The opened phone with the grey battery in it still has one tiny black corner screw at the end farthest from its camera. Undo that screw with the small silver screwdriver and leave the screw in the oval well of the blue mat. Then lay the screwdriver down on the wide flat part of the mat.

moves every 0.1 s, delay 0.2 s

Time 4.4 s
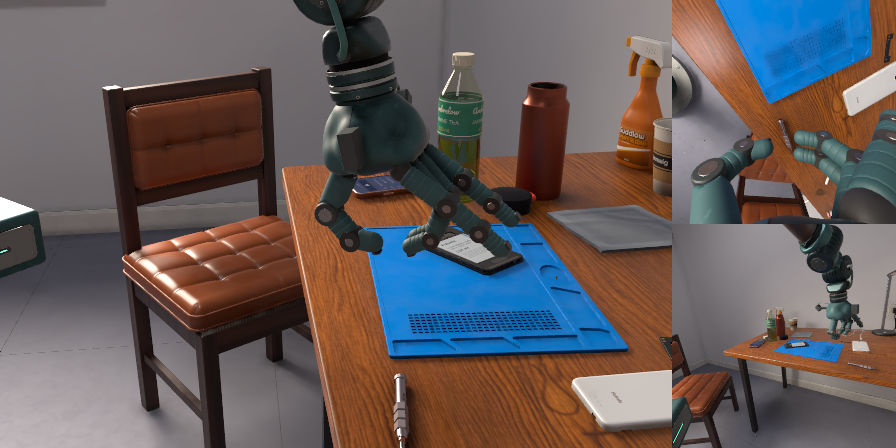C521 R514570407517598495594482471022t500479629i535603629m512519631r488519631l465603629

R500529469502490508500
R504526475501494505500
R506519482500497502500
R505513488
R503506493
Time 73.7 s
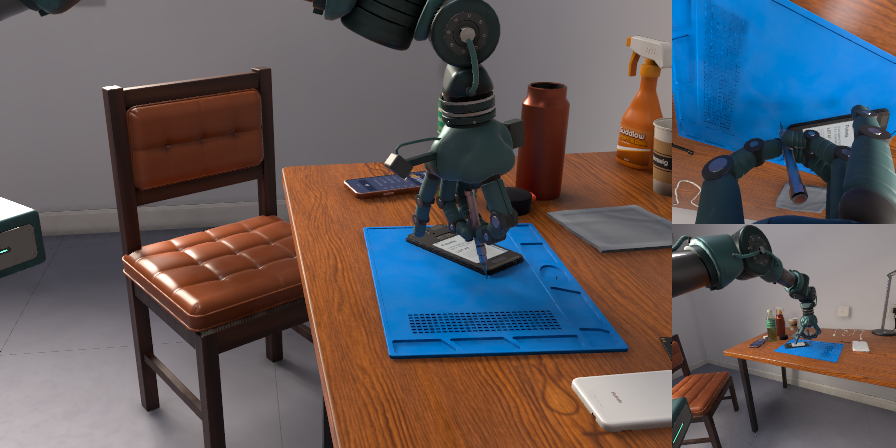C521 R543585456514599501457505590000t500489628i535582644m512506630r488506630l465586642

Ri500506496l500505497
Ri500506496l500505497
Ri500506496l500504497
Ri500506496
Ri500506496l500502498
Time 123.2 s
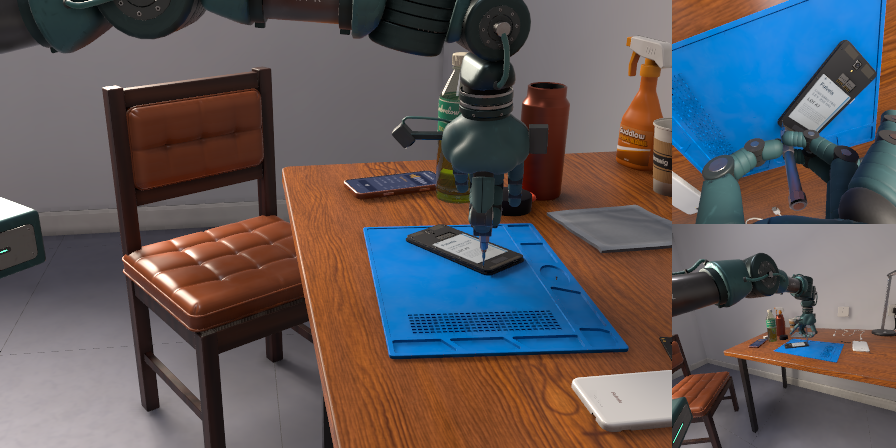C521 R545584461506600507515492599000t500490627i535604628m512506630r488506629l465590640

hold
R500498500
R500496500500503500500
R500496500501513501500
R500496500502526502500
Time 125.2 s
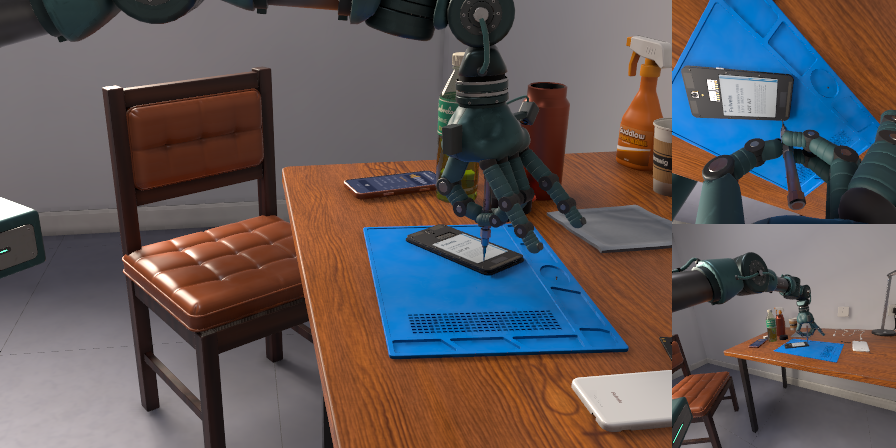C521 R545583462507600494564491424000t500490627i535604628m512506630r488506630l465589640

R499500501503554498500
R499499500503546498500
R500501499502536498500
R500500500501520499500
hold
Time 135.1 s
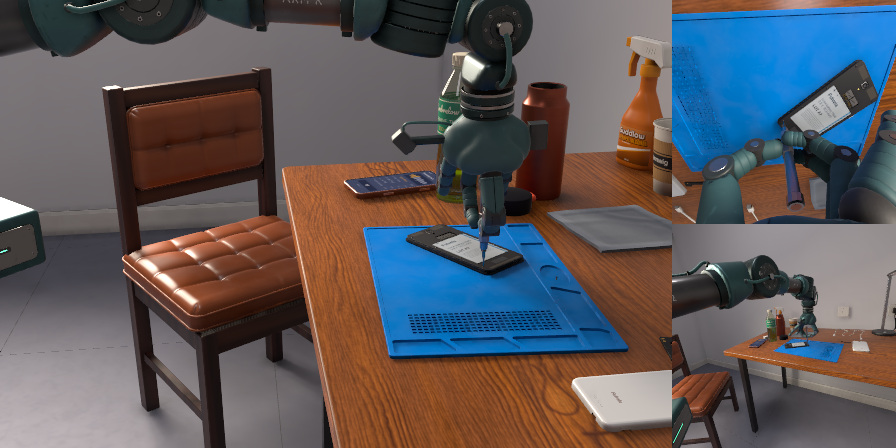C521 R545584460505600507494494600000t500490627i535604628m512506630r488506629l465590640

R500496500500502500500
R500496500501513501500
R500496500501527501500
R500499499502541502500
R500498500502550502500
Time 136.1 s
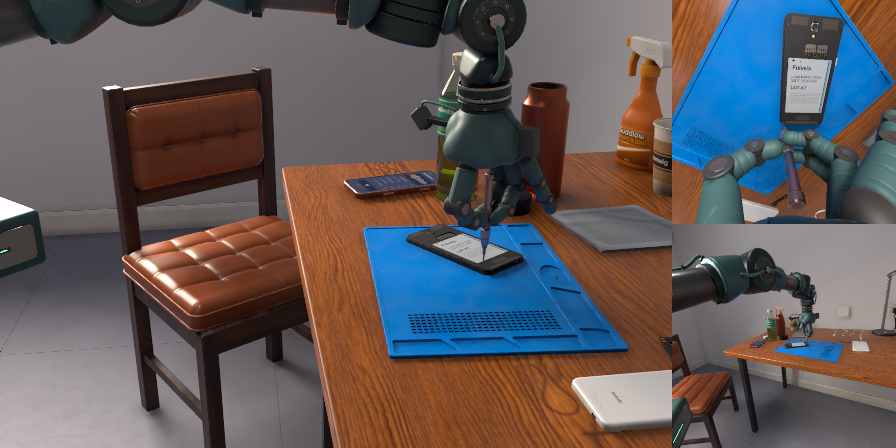C521 R545583461507600504578492561000t500490627i535604628m512506630r488506630l465589640

R500501502500557500500
R500500503500556500500
R500500501500556499500
R500500501500555499500
R500499501500555498500
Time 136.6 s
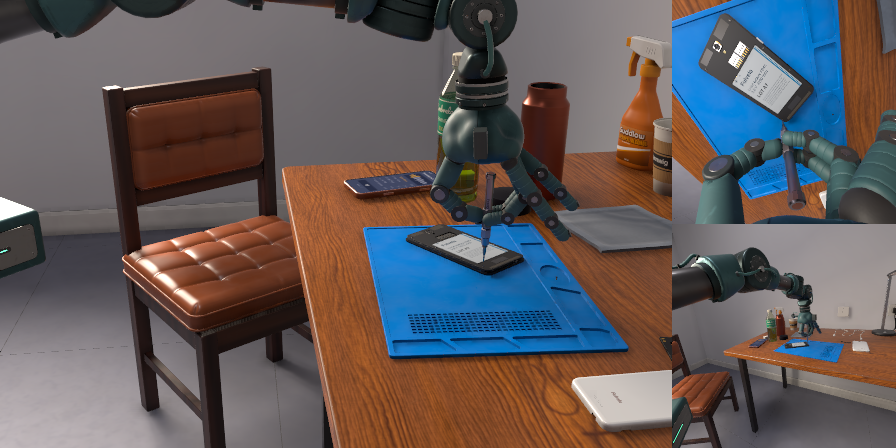C521 R545583461507600497595492470000t500490627i535604628m512506630r488506630l465589640

R499500501501556498500
R499500501502556498500
R499501500503555498500
R500501500503553498500
R500499500503545498500
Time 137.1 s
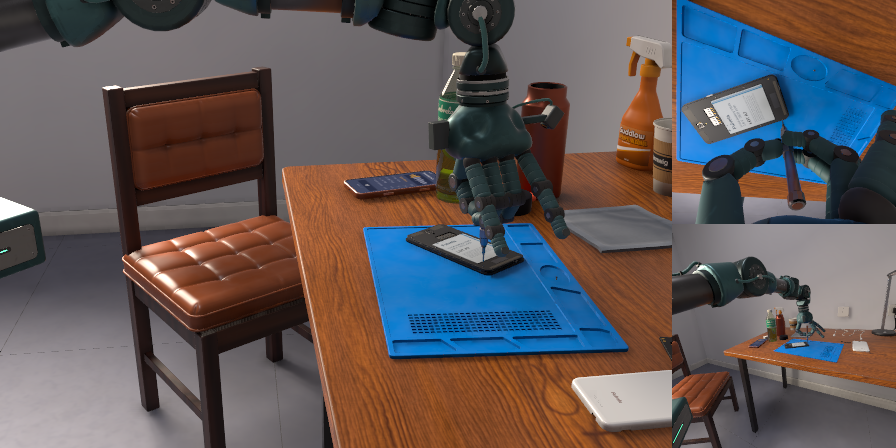C521 R545582461505600493529492405000t500490627i535604628m512506630r488506630l465590640

R499500500502534498500
R499500499501520499500
hold
hold
hold
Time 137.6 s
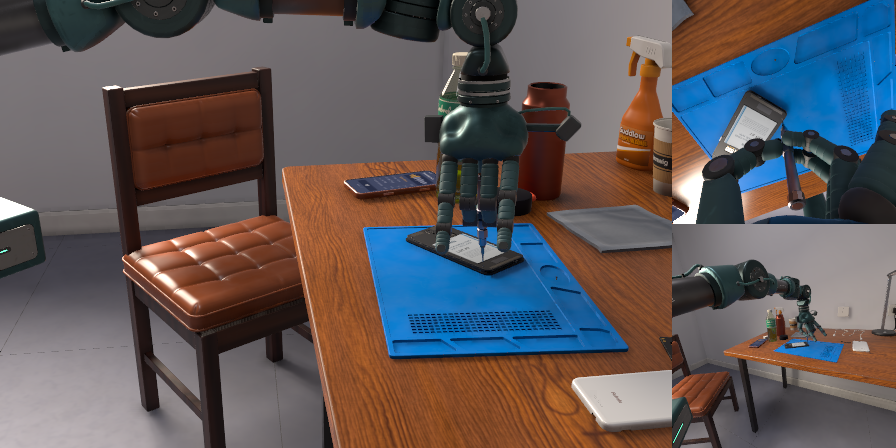C521 R545583461504600494470495405000t500490627i535604628m512506630r488506630l465590640

hold
R500501500
R501502500
R501503500
R500503500
R500502500
R500502500
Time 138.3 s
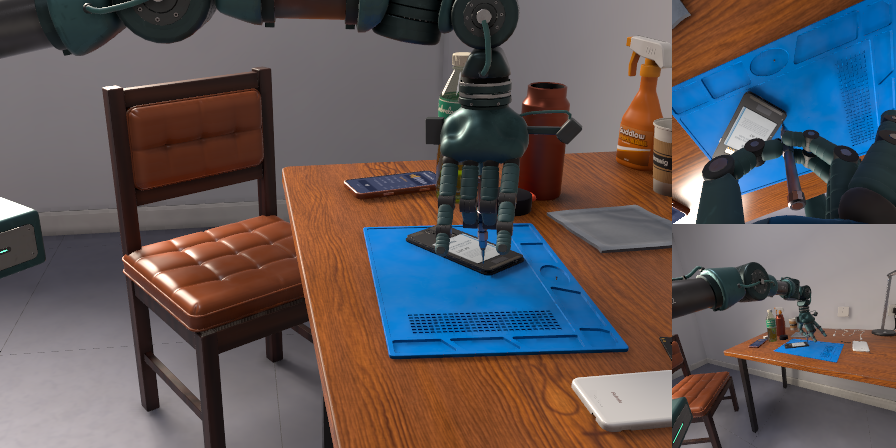C521 R545583461504600494470495405000t500490627i535604628m512506630r488506630l465590640

R500503500
hold
hold
R500502500500490500500
R500502500499478501500
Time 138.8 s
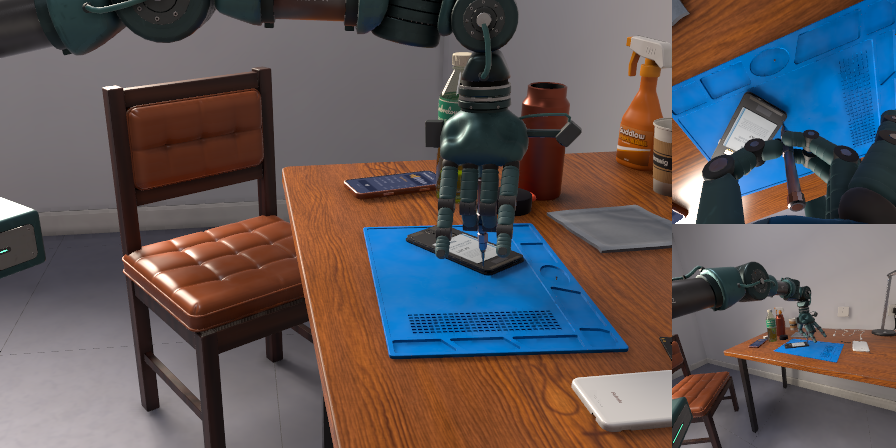C521 R545584461504600494470495405000t500490627i535604628m512506630r488506629l465590640

R500501500498465502500
R500501501497456502500
R500502500497451502500
R500501500497450502500
R501501499498449502500
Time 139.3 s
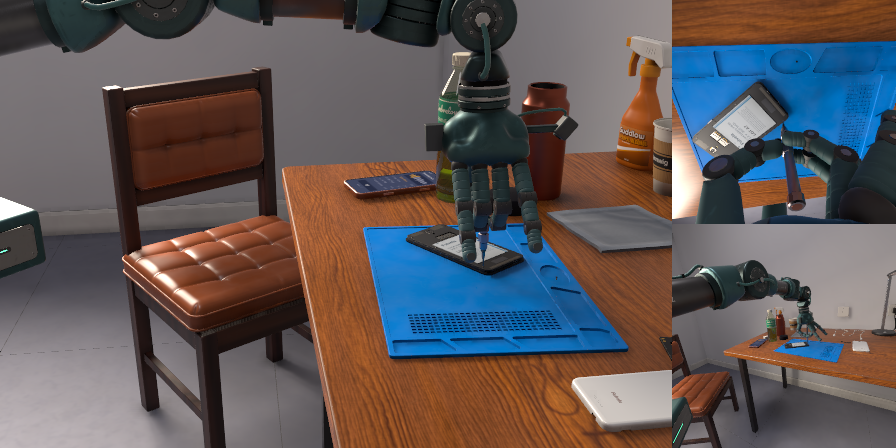C521 R545584461505600493512493401000t500490627i535604628m512506630r488506629l465590640

R501501499498449502500
R500501498499450502500
R500501499499450501500
R500501498500450501500
R500501499500450501500
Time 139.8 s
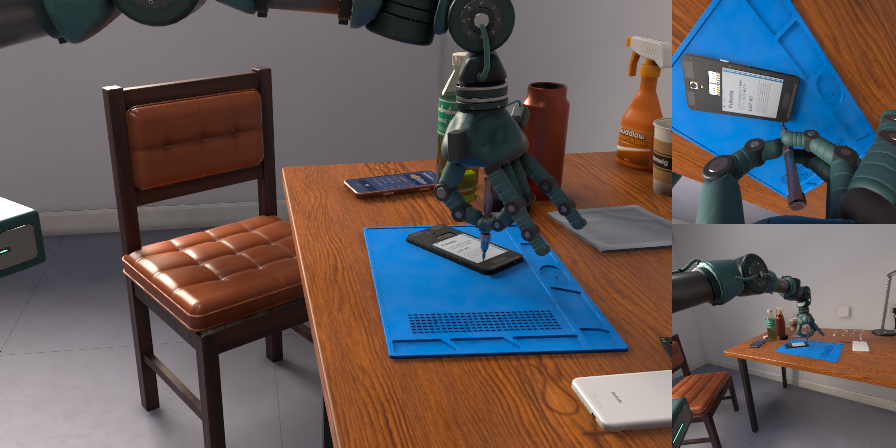C521 R545584461507600495584491446000t500490627i535604628m512506630r488506629l465590640

R500502498500449501500
R500501499500449500500
R500501499501450500500
R500501499500450499500
R500502498500449499500
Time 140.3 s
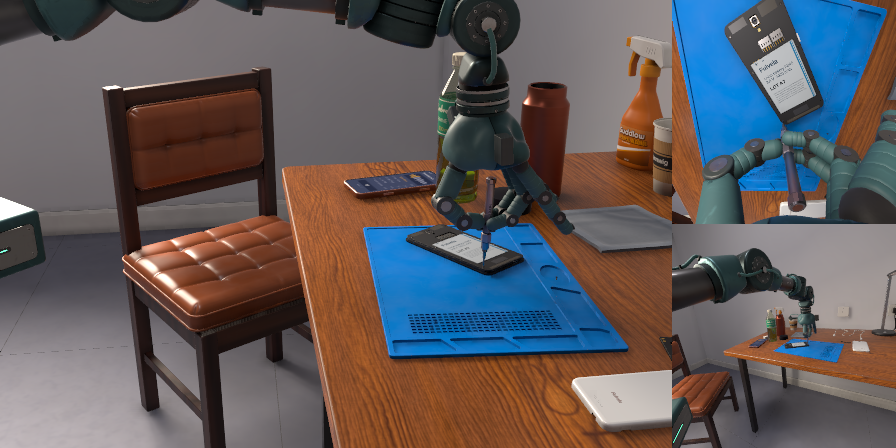C521 R545584461508600501595492529000t500490627i535604628m512506629r488506629l465590640

R500502500499449499500
R500502499499450498500
R500501501498451498500
R500501499498458498500
R500501501498466499500
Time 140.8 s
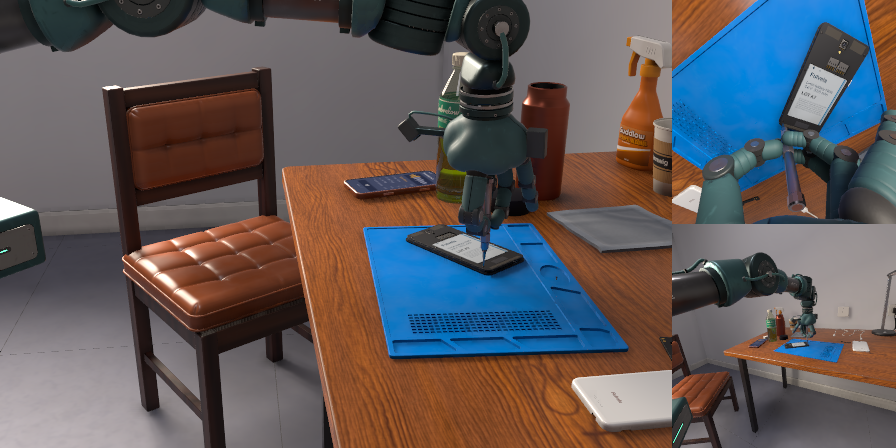C521 R545584461506600506539492592000t500490627i535604628m512506629r488506629l465590640

R499501500499480499500
hold
R500498500
R500496500500503501500
R500496500501514501500
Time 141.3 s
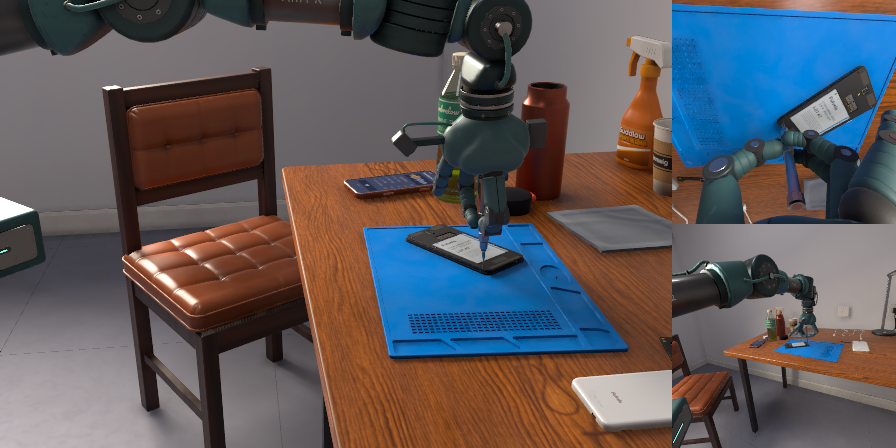C521 R545584461506600507491494599000t500490627i535604628m512506629r488506629l465590640

R500497500501527501500
R500498500502541502500
R501499500502550502500
R501500499502555502500
R500499501501555502500
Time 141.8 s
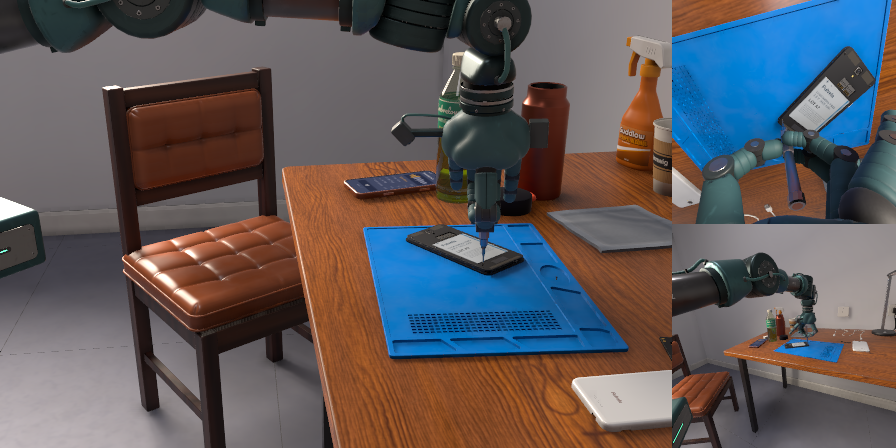C521 R545583461506600506523492597000t500490627i535604628m512506630r488506630l465590640

R500499501501555501500
R500500502501556501500
R500499502500557500500
R500500502500556500500
R500499502500556499500
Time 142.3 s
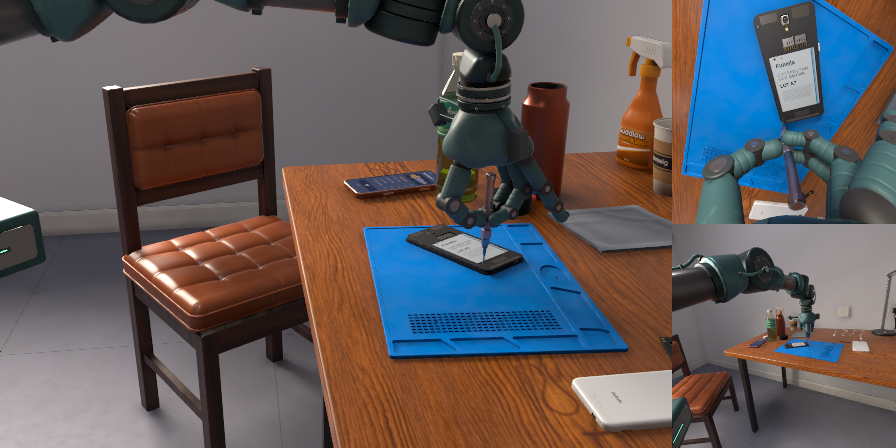C521 R545582461508600503593492537000t500490627i535604628m512506630r488506630l465590640

R500501501500556499500
R499501502500556499500
R499500502501556499500
R500499501501555498500
R500500500502556498500
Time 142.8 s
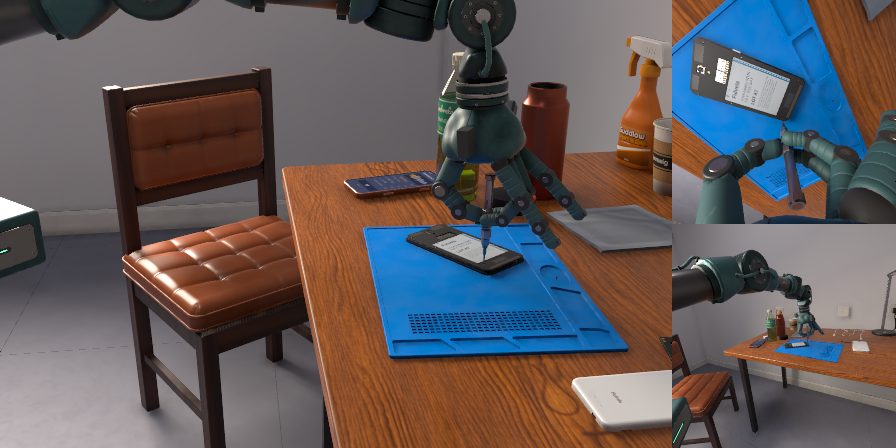C521 R545583461507600495583491444000t500490627i535604628m512506630r488506630l465589640

R500501500503556498500
R499500499503553498500
R499500500502545498500
R499500500502534498500
R500500500501520499500
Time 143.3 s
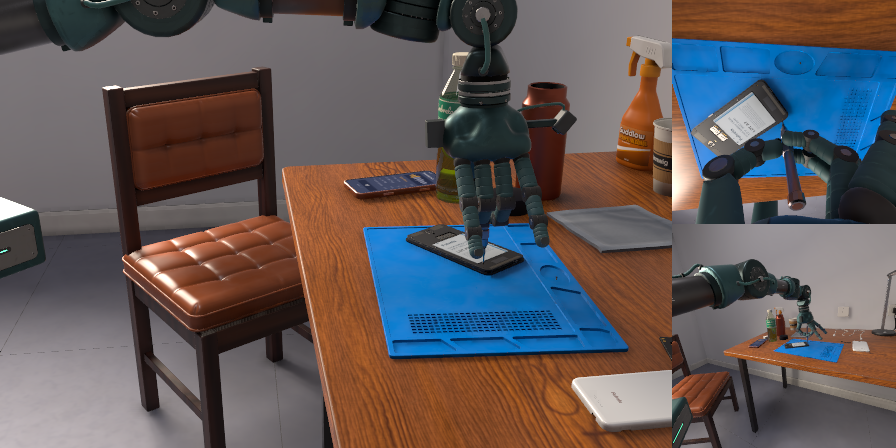C521 R545583461505600494502494400000t500490627i535604628m512506630r488506630l465589640

hold
hold
hold
hold
R500500500501500500500
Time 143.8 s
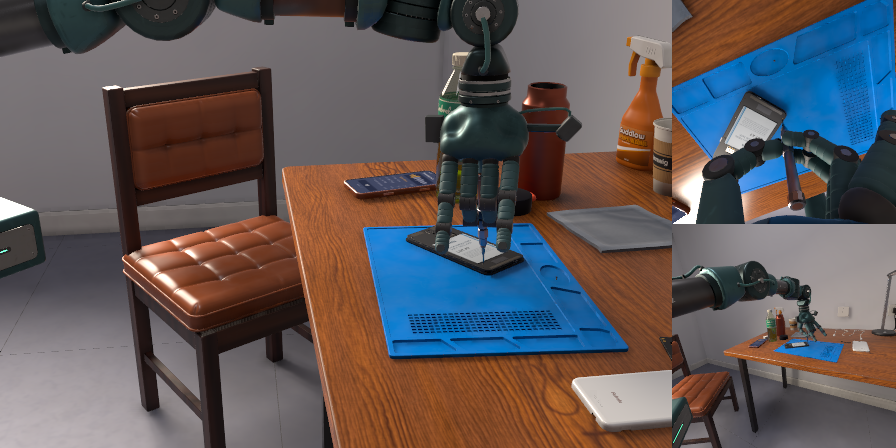C521 R545582461504600494470495405000t500490627i535604628m512506630r488506630l465590640

hold
hold
hold
hold
hold
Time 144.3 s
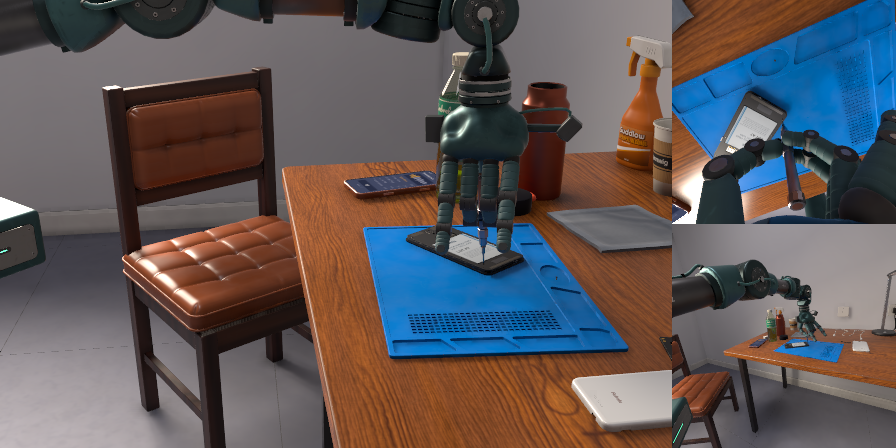C521 R545582461504600494470496405000t500490627i535604628m512506630r488506630l465590640

hold
hold
hold
hold
hold
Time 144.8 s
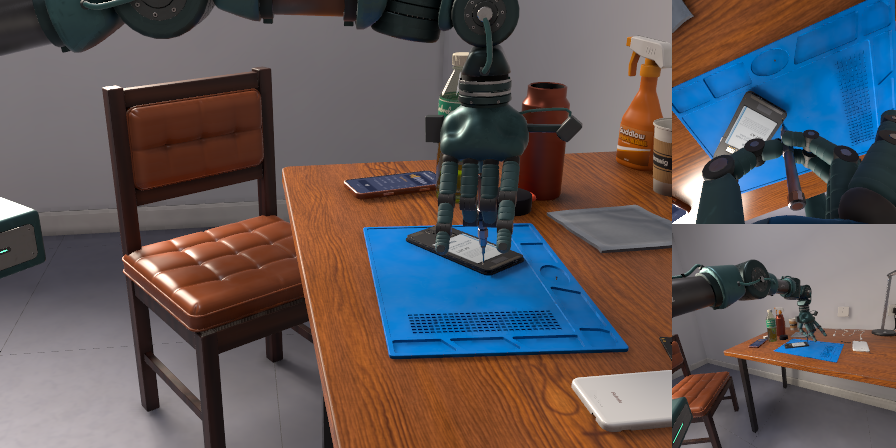C521 R545582461504600495470496405000t500490627i535604628m512506630r488506630l465590640

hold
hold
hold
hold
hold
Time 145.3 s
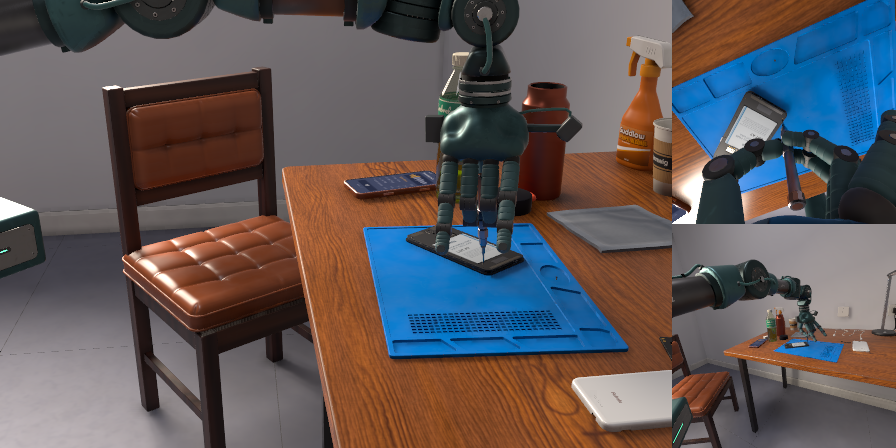C521 R545582461504600495470496405000t500490627i535604628m512506630r488506630l465590640

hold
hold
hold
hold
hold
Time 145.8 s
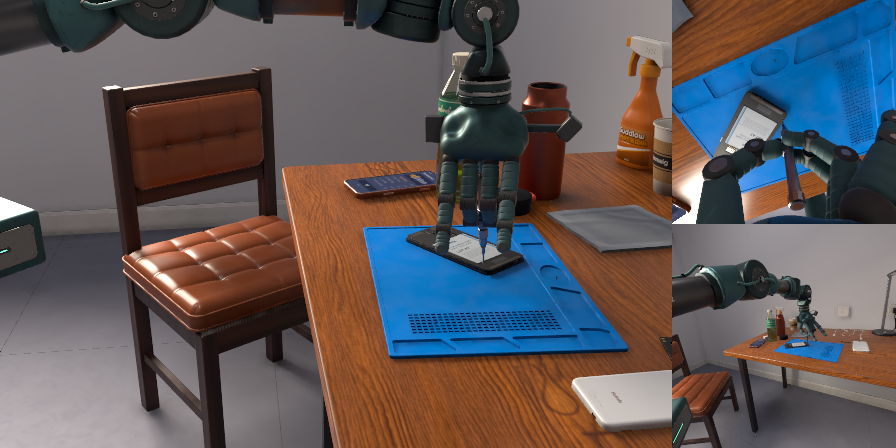C521 R545582461504600495470496405000t500490627i535604628m512506630r488506630l465590640

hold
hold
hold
R499498500
R499496500499498499500
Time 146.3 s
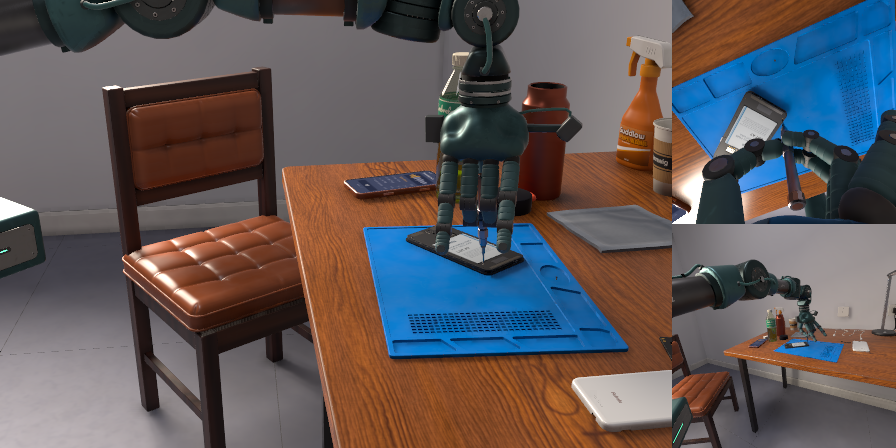C521 R545582461504600495470496405000t500490627i535604628m512506630r488506630l465590640

R502495501499489497500
R506496501499478495500
R509498500498470494500
R510499501496468493500
R511501502495467492500
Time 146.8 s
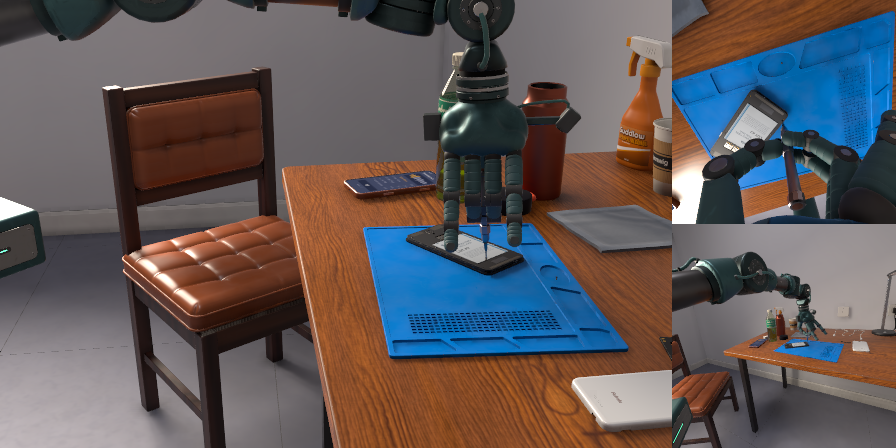C521 R546581462508599494484496401000t500490627i535604628m512506630r488506630l465590640

R511500502494467492500
R511501500493467492500
R510501501492467492500
R510501501491467492500
R510501501490467492500
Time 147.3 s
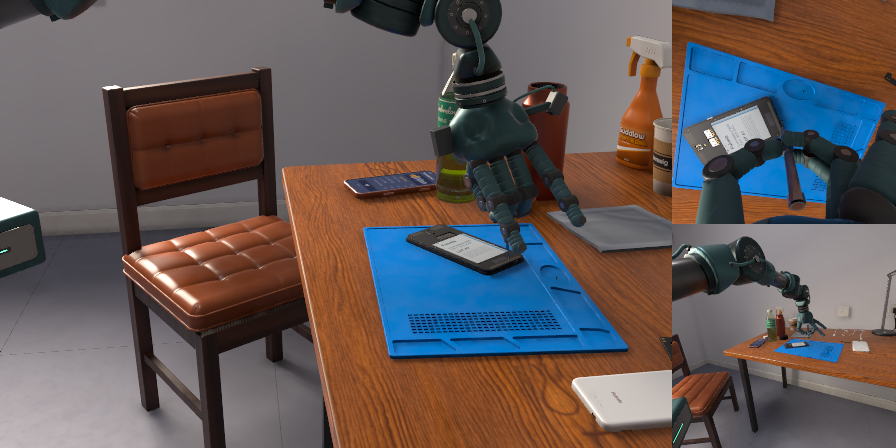C521 R551581462524597495538485409000t500490627i535604628m512506630r488506630l465590640

R511501501489468492500
R511502501488469492500
R511502501487469492500
R510503501487471492500
R507507501490479494500
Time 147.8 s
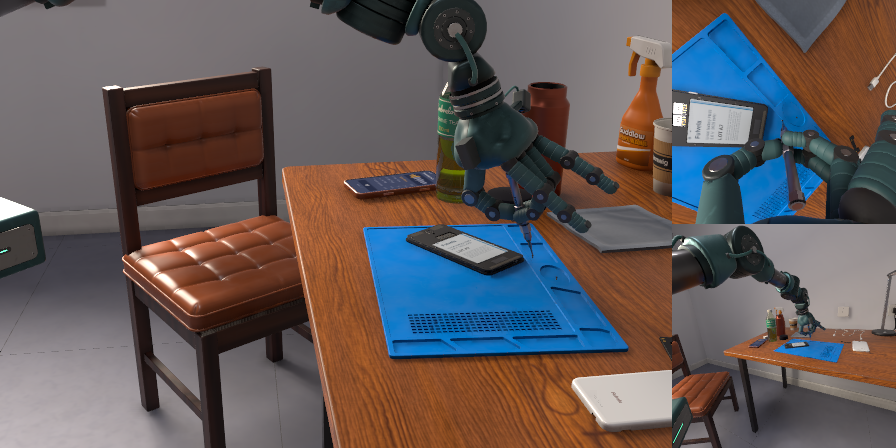C521 R557582463540592496577464447000t500490627i535604628m512506630r488506630l465590640

R503511501494488497500
R501511500
R500508500499499499500
hold
hold
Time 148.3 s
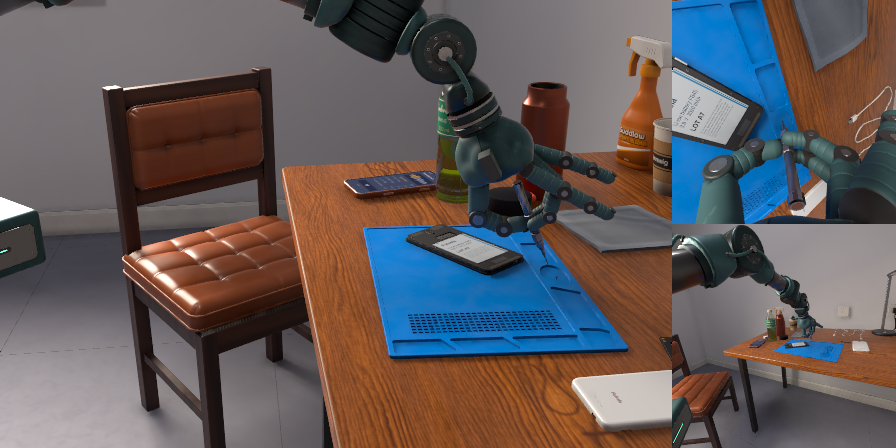C521 R560585463548588496585452479000t500490627i535604628m512506630r488506630l465590640

hold
hold
R500501500
R499502501
R498502501
R497501502
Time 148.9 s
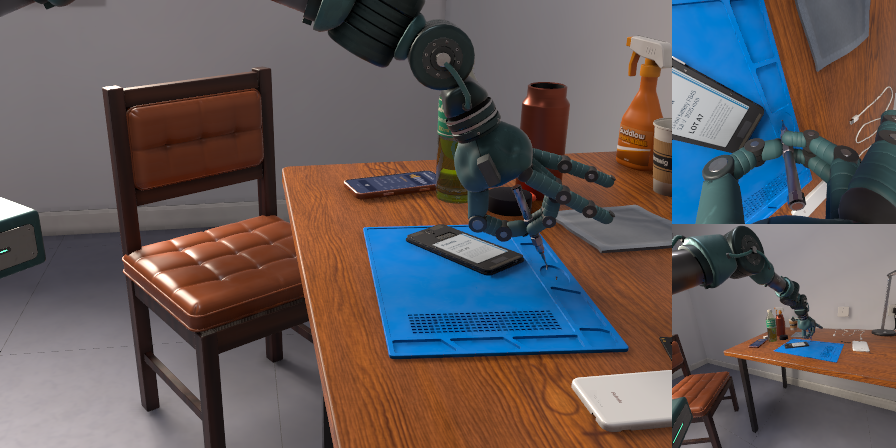C521 R560586463549587496585452479000t500490627i535604628m512506630r488506630l465590640

R497500501
R497500502
R497500501
R497499502
R497498501
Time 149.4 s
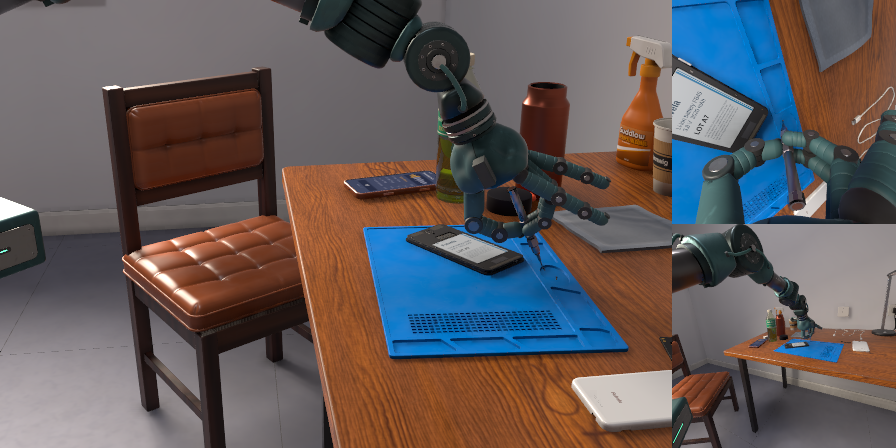C521 R559587464549587496585452479000t500490627i535604628m512506630r488506630l465590640

R498497501
R498495500
R499492500
hold
R500497500
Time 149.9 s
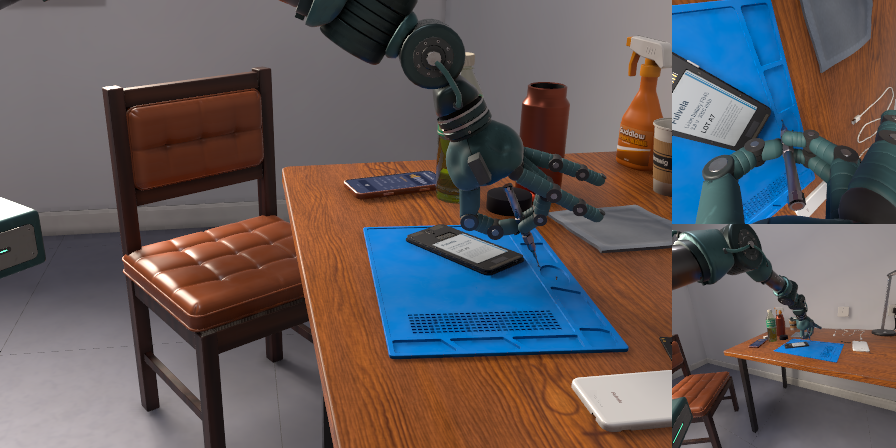C521 R557586464549587496585452479000t500490627i535604628m512506630r488506630l465590640

hold
hold
hold
hold
hold
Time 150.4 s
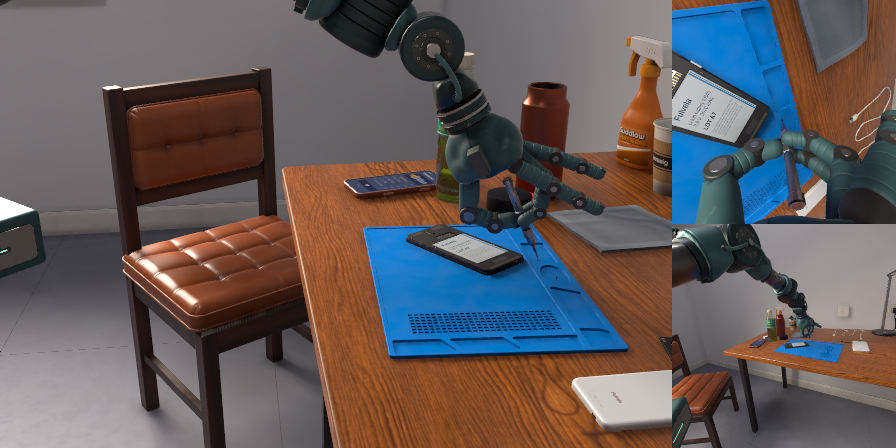C521 R557584464549587496585452479000t500490627i535604628m512506630r488506630l465590640

hold
hold
hold
hold
hold
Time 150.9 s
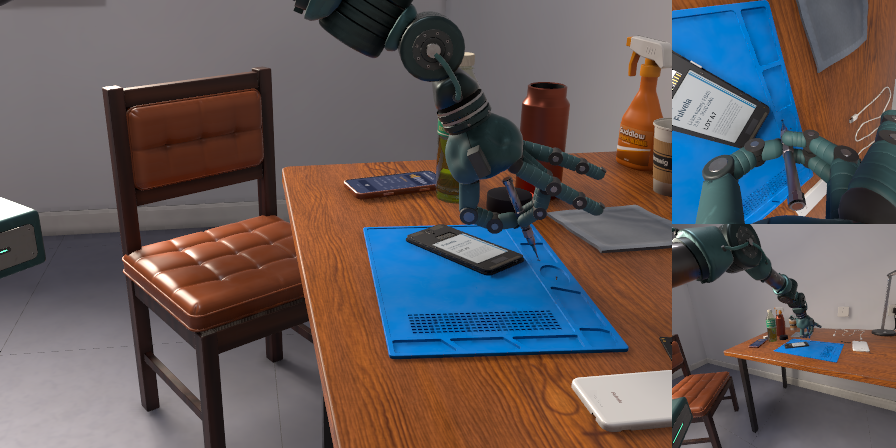C521 R557584464549587496585452479000t500490627i535604628m512506630r488506630l465590640

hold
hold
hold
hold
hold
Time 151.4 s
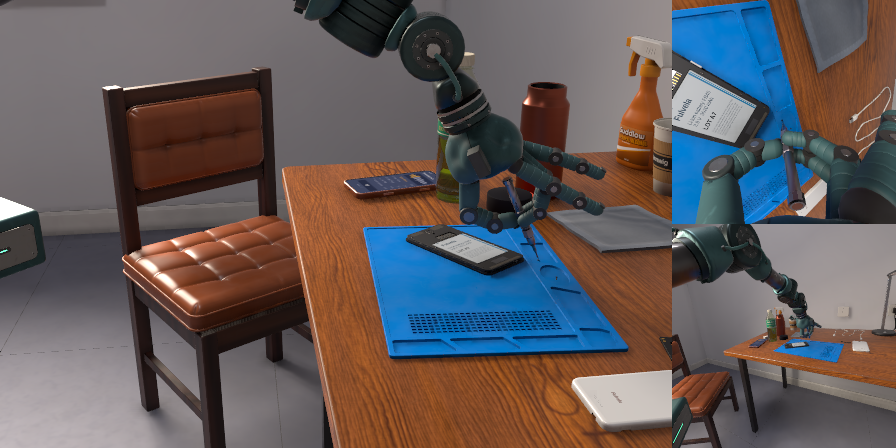C521 R557584464549587496585452479000t500490627i535604628m512506630r488506630l465590640

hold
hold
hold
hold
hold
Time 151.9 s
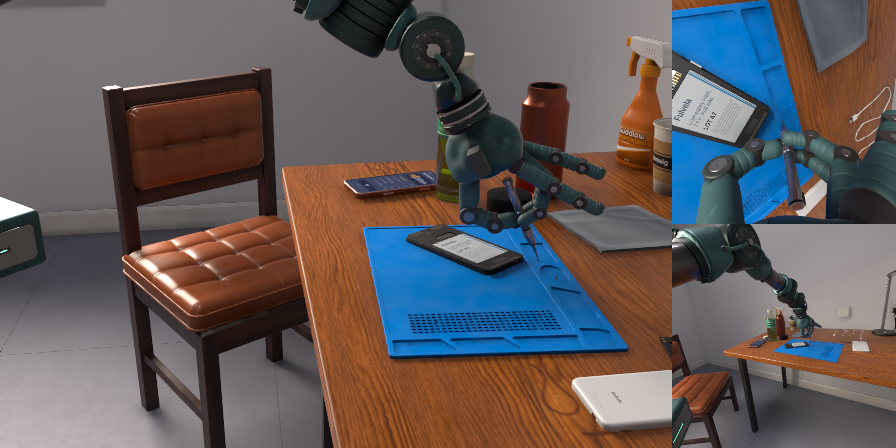C521 R557584464549587496585452479000t500490627i535604628m512506630r488506630l465590640

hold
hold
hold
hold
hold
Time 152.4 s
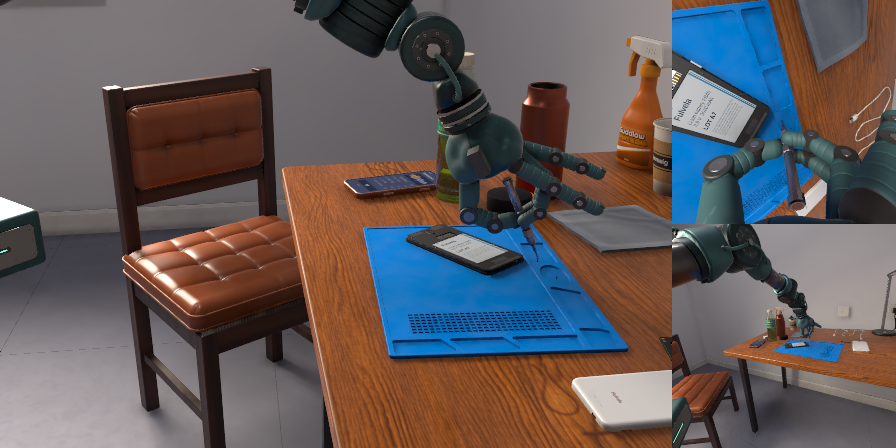C521 R557584464549587496585452479000t500490627i535604628m512506630r488506630l465590640

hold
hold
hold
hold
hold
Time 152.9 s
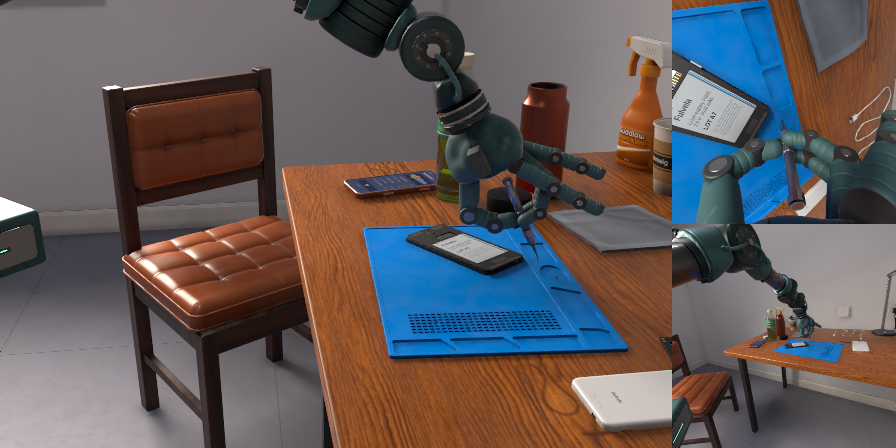C521 R557584464549587496585452479000t500490627i535604628m512506630r488506630l465590640

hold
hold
R502501499
R503501499
R505503498
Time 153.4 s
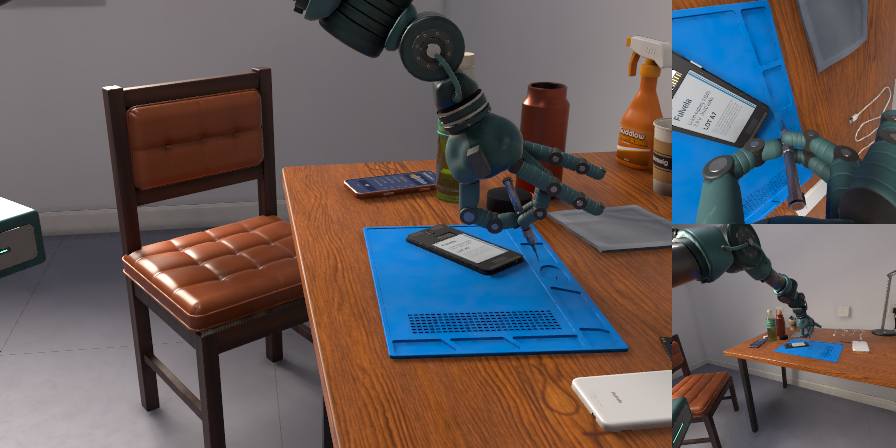C521 R557584464549587496585452479000t500490627i535604628m512506630r488506630l465590640

R505503498
R504505497
R503505498
R502505499
R500504501
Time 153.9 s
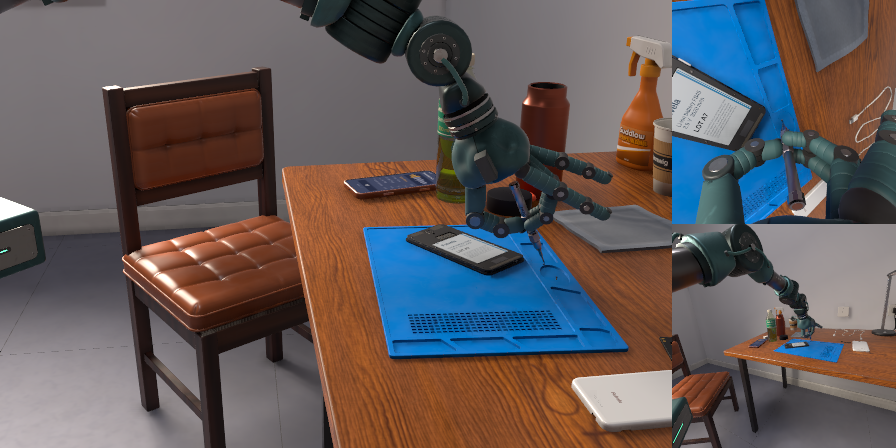C521 R559585463549587496585452479000t500490627i535604628m512506630r488506630l465590640

hold
hold
hold
hold
hold
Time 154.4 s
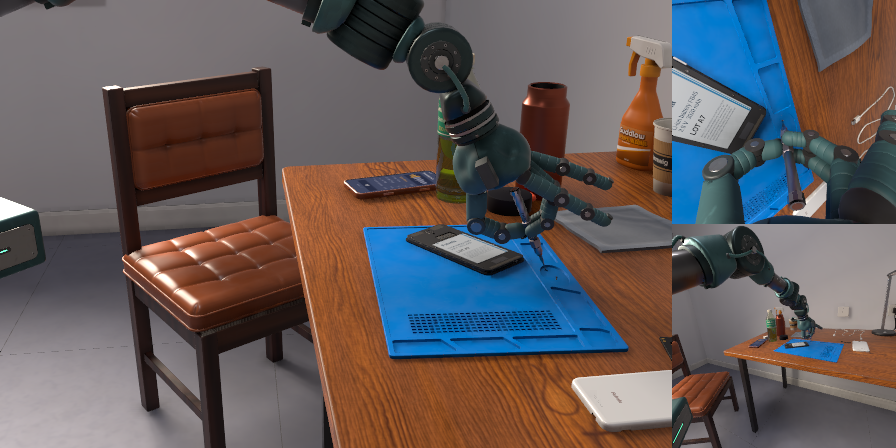C521 R559587463549587496585452479000t500490627i535604628m512506630r488506630l465590640

hold
R499500500
R497500501
R496500502
R495499503
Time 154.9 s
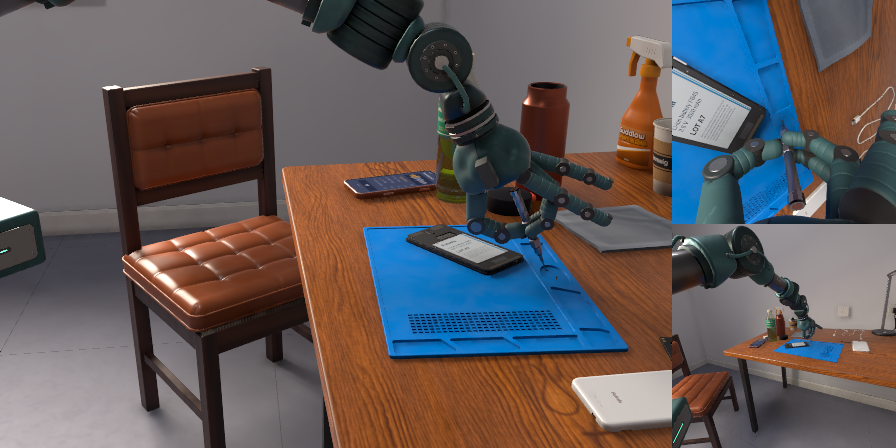C521 R559587463549587496585452479000t500490627i535604628m512506630r488506630l465590640

R496499502
R496499502
R497498501
R498496501
R499493500
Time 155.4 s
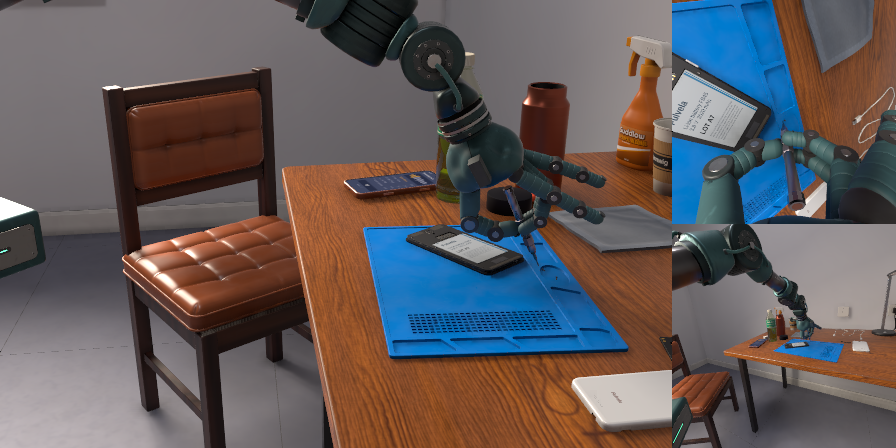C521 R557587464549587496585451479000t500490627i535604628m512506630r488506630l465590640

R499492500
R500493500
hold
hold
hold
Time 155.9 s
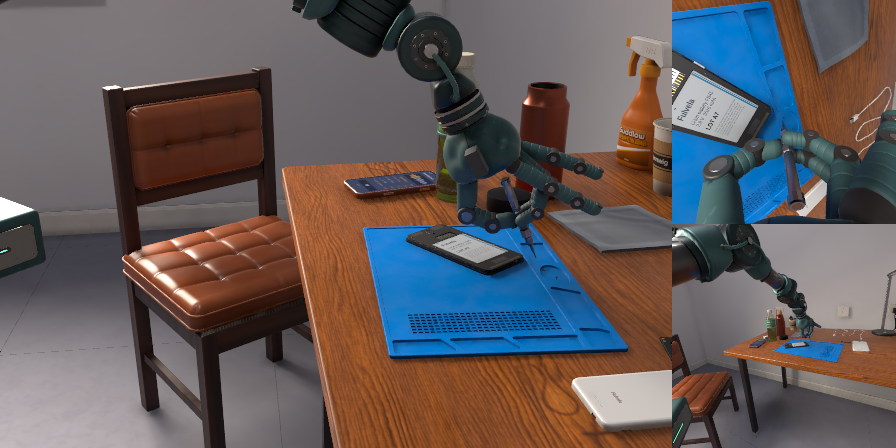C521 R557584464549587496585452479000t500490627i535604628m512506630r488506630l465590640

R499494500500498501500
R498490499498493501500
R494489497493481502500
R489495495488468503500
R486498494486461502500
R486500494486459501500
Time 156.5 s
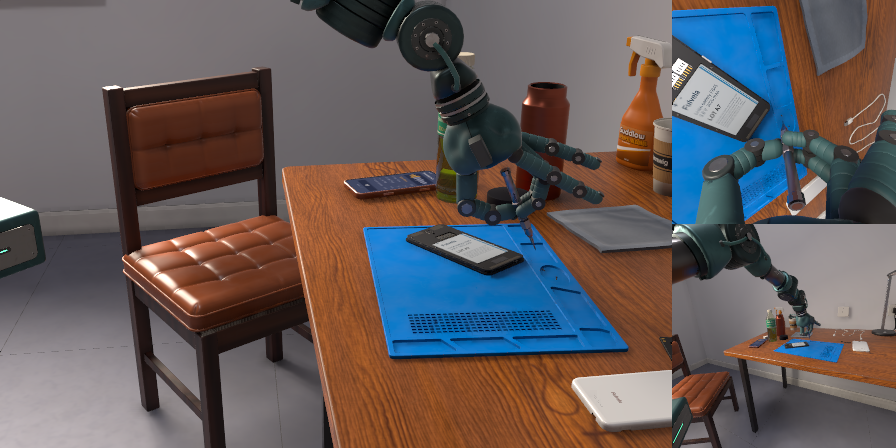C521 R556581464548588498587452490000t500490627i535604628m512506630r488506630l465590640

R486500494487459501500
R487501494487459501500
R487500493487459499500
R487500494487458498500
R486500493488458497500
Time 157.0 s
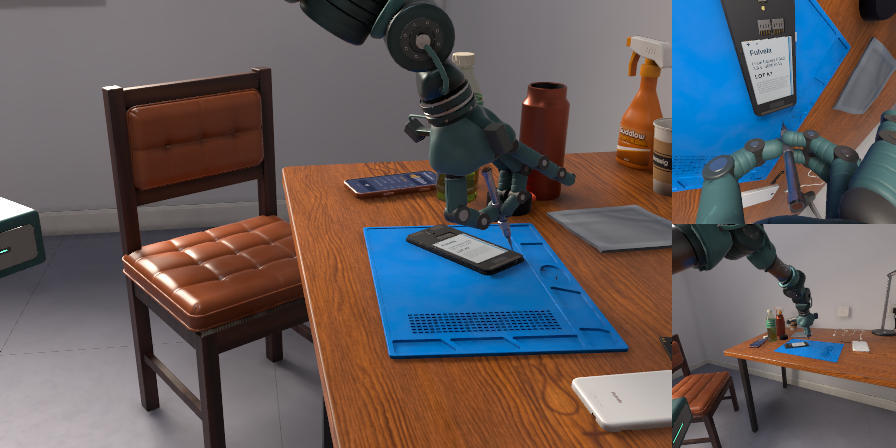C521 R549581461543590509571460559000t500490627i535604628m512506630r488506630l465590640

R486501495488458496500
R486501494489459495500
R487500495489459494500
R486500493490459494500
R486500494490458493500
